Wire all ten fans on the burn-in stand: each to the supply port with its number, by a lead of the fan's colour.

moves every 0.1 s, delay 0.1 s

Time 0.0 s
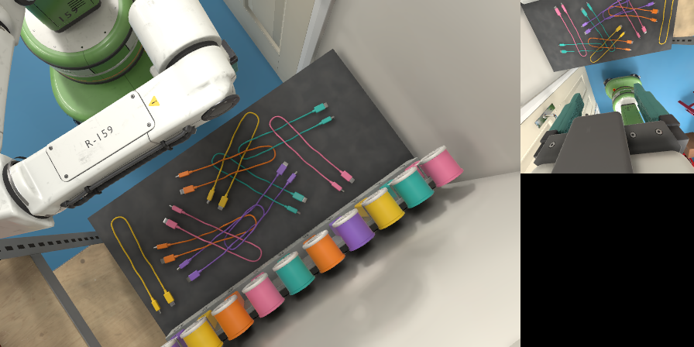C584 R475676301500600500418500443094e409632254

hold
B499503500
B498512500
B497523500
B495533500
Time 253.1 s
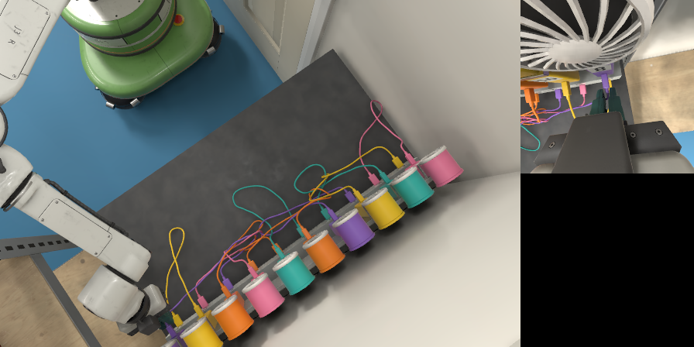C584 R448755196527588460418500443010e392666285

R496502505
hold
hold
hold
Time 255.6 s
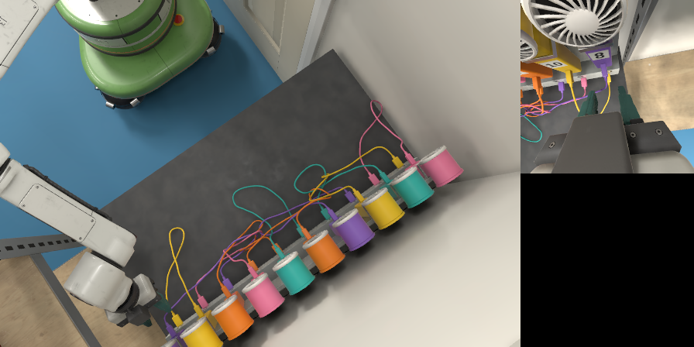C584 R444749202529586459418500443039e383659290

R495479547e466490527
R495479547e470486528
R496480547e474484528
R497482544e474495527
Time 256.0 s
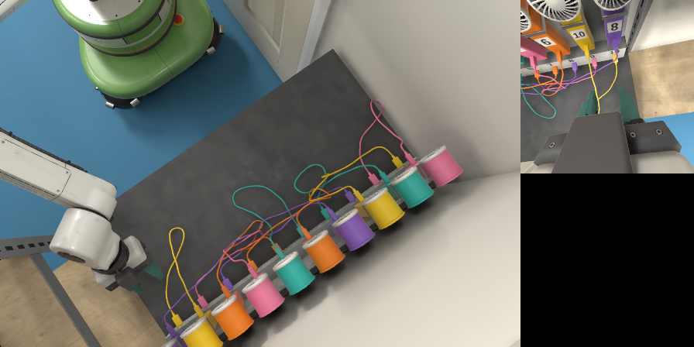C584 R441739222528586459418500443039e370652302

R497484537e477499524
R498490524
R500496511
hold
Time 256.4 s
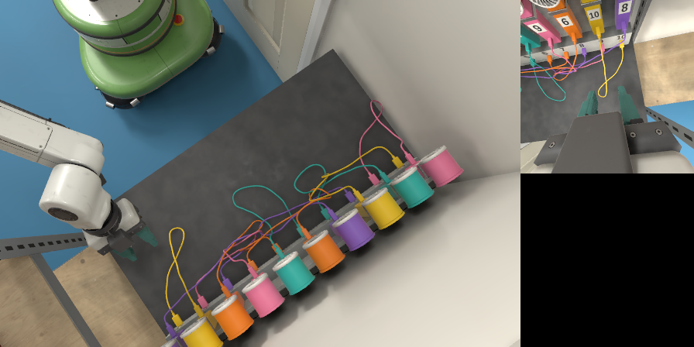C584 R440733237529586459418500443039e361650311

R500500500
hold
hold
hold
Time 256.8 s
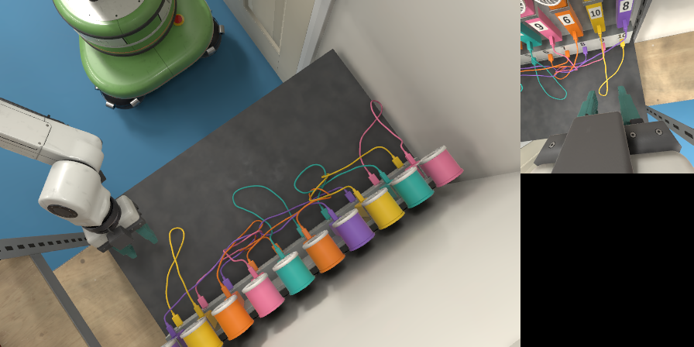C584 R440733238529586459418500443039e361649312

hold
hold
hold
hold
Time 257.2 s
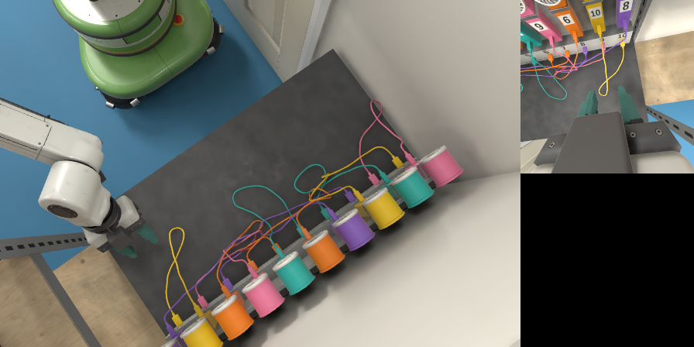C584 R440733238529587459418500443039e361649312

hold
hold
hold
hold
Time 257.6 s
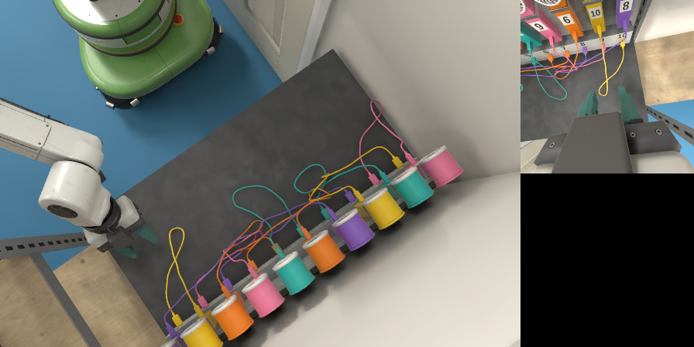C584 R440733238529587459418500443039e361649312

done
